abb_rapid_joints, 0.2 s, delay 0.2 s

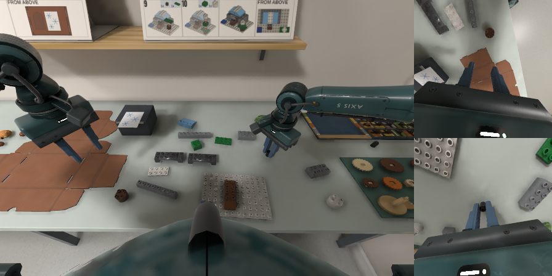R joints 97 46 -110 103 -89 75 -66, 456 -211 33, 0 -1 -100, 85 53 0, 14. L joints 98 71 -86 124 -81 98 -75, 359 291 156, 0 0 -100, -79 62 0, 38. Torso joints 305. Base. Head 0 46. Camera 110 0 455, 70 0 -72, 0 -100 0
T_ROB_R: MoveAbsJ [97.2,45.8,-110.3,103.1,-88.5,74.5,-66.0], vmax, fine, tool0;
T_ROB_R: g_MoveTo 14.2;
T_ROB_L: MoveAbsJ [98.4,71.4,-86.4,123.9,-81.3,98.3,-74.9], vmax, fine, tool0;
T_ROB_L: g_MoveTo 38.3;
Set_torso [305.4];
Set_base [0.0,0.0,0.0];
Set_head [0.0,45.8];

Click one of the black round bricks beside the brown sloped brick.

T_ROB_R: MoveAbsJ [102.5,43.6,-108.0,116.2,-85.6,78.1,-36.7], vmax, fine, tool0;
T_ROB_R: g_MoveTo 0.0;
Set_base [-0.1,0.1,0.0];
